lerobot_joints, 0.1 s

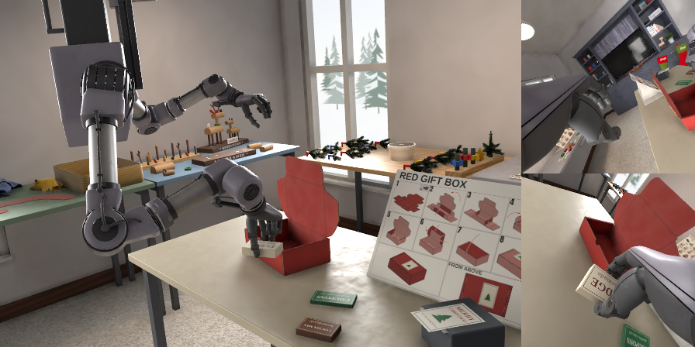R joints -12 29 126 51 -79 -35, 369 -273 875, 0 0 -100, 59 81 0, 50, tips 15 13 124, 23 77 125, 5 77 125, -12 42 56, -28 39 51. L joints 15 58 110 110 -55 -43, 526 315 1127, 33 -49 -81, -45 67 -59, 45, tips 15 -17 124, 23 -77 125, 5 -77 125, -11 -40 66, -27 -37 59. Torso joints 493. Base. Camera 132 -1487 1366, 20 95 -23, 97 -22 -9
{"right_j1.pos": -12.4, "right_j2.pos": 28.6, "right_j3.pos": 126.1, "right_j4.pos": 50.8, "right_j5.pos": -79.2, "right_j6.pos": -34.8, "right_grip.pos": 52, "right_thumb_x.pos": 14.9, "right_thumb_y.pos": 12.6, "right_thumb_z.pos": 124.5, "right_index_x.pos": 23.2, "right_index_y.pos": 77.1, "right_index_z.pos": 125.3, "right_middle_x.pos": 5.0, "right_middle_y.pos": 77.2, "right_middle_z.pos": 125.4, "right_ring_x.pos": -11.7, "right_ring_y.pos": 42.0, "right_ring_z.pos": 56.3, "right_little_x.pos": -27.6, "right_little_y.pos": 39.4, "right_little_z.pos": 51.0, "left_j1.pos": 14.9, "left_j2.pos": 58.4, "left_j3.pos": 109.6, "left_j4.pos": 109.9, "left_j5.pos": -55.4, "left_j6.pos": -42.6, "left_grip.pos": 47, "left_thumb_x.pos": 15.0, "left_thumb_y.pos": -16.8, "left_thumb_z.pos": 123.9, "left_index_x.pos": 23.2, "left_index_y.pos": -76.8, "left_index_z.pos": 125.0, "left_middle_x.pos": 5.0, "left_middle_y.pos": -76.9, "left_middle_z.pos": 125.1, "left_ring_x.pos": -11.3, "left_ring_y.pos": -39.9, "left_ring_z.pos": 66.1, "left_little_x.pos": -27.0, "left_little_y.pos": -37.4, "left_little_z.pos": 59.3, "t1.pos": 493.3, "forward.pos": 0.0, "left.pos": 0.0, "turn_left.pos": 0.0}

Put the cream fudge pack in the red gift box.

{"right_j1.pos": -12.3, "right_j2.pos": 28.6, "right_j3.pos": 125.9, "right_j4.pos": 50.9, "right_j5.pos": -79.1, "right_j6.pos": -34.8, "right_grip.pos": 36, "right_thumb_x.pos": 15.9, "right_thumb_y.pos": 24.9, "right_thumb_z.pos": 123.5, "right_index_x.pos": 23.2, "right_index_y.pos": 71.1, "right_index_z.pos": 124.5, "right_middle_x.pos": 5.0, "right_middle_y.pos": 71.2, "right_middle_z.pos": 124.4, "right_ring_x.pos": -11.5, "right_ring_y.pos": 41.2, "right_ring_z.pos": 56.8, "right_little_x.pos": -27.3, "right_little_y.pos": 39.4, "right_little_z.pos": 50.9, "left_j1.pos": 14.9, "left_j2.pos": 58.3, "left_j3.pos": 109.6, "left_j4.pos": 109.9, "left_j5.pos": -55.5, "left_j6.pos": -42.6, "left_grip.pos": 47, "left_thumb_x.pos": 14.9, "left_thumb_y.pos": -16.9, "left_thumb_z.pos": 123.9, "left_index_x.pos": 23.3, "left_index_y.pos": -76.9, "left_index_z.pos": 125.0, "left_middle_x.pos": 5.0, "left_middle_y.pos": -77.1, "left_middle_z.pos": 125.0, "left_ring_x.pos": -11.3, "left_ring_y.pos": -40.2, "left_ring_z.pos": 66.5, "left_little_x.pos": -27.3, "left_little_y.pos": -37.3, "left_little_z.pos": 59.4, "t1.pos": 493.3, "forward.pos": -0.1, "left.pos": -0.3, "turn_left.pos": 0.0}
